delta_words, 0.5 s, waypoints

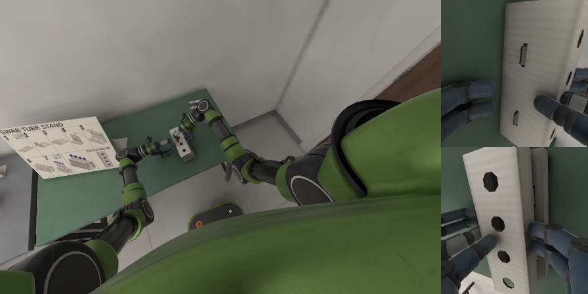R -210 754 427, -38 90 -19, 81 43 40, 35, tips 0 -29 146, 12 23 147, -12 24 147. L -271 796 396, 71 61 36, 54 -80 27, 38, tips 0 28 130, 12 -27 130, -12 -27 130. Base. Camera 832, 0 89 45, 100 0 0

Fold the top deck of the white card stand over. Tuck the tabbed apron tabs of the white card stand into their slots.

R right 7 down 12 away 2 tipaway 0 close 14t500505500i500492497m500489496 L right 5 down 2 away 2 tipaway 0 open 19t500516505i500497500m500498500 B500500500
